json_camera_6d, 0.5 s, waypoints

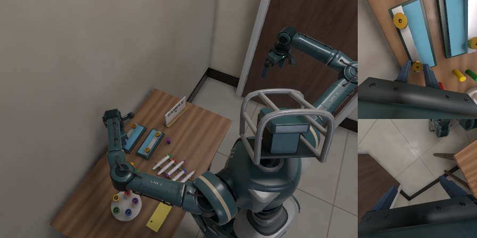R 464 -241 1250, 2 55 83, -81 49 -31, 110. L -283 106 1265, 2 56 83, 51 71 -49, 34. Base. Camera 1158, -2 -55 -83
{"right": {"position": [0.464, -0.241, 1.250], "rotation": [0.582, 0.672, -0.458, -0.813, 0.492, -0.312], "gripper": 0.110}, "left": {"position": [-0.283, 0.106, 1.265], "rotation": [0.859, -0.434, 0.274, 0.512, 0.708, -0.486], "gripper": 0.034}, "base": [0.000, 0.000, 0.000]}

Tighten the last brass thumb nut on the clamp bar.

{"right": {"position": [0.464, -0.241, 1.250], "rotation": [0.582, 0.672, -0.458, -0.813, 0.492, -0.312], "gripper": 0.110}, "left": {"position": [-0.283, 0.106, 1.265], "rotation": [0.106, -0.829, 0.548, 0.994, 0.079, -0.072], "gripper": 0.034}, "base": [0.000, 0.000, 0.000]}
